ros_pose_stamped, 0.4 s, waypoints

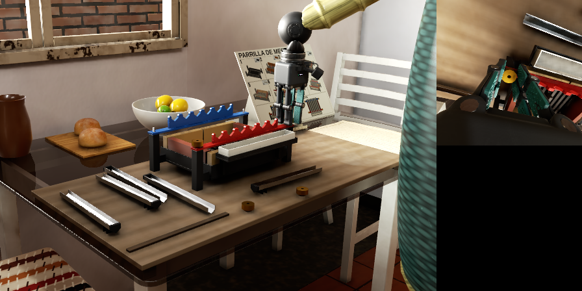R 688 -428 163, 1 1 -100, 12 99 1, 25. Base. Camera -76 756 515, 62 -73 -30, -76 -65 2
pose: {position: {x: 0.6879, y: -0.4285, z: 0.1626}, orientation: {x: 0.061, y: 0.998, z: 0.005, w: 0.005}}
gripper: {position: 0.0248}
base: {forward: 0.0000, left: 0.0000, turn_left: 0.000}

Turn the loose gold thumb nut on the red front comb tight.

pose: {position: {x: 0.6881, y: -0.4277, z: 0.1631}, orientation: {x: 0.464, y: 0.886, z: 0.004, w: 0.001}}
gripper: {position: 0.0147}
base: {forward: 0.0000, left: 0.0001, turn_left: 0.000}
